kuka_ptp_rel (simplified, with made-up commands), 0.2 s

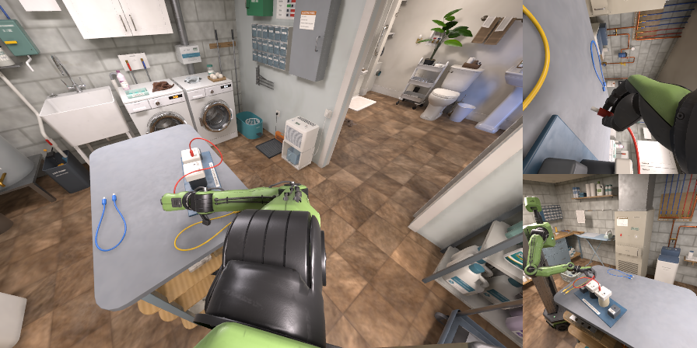R joints -15 50 108 -29 -4, 509 -433 85, 54 -59 -60, 82 54 19, 10, tips 15 34 124, 24 59 126, 5 59 125, -10 43 55. Torso joints 782. Base. Head -77 44. Camera 68 -81 661, 16 -70 -69, -98 -22 0

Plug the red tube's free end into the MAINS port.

PTP_REL {A1 -3.63, A2 2.28, A3 -1.28, A4 8.13, A5 -3.89}
GRIP(0.0)
SET_middle({middle_x 0.1, middle_y -1.3, middle_z -0.7})
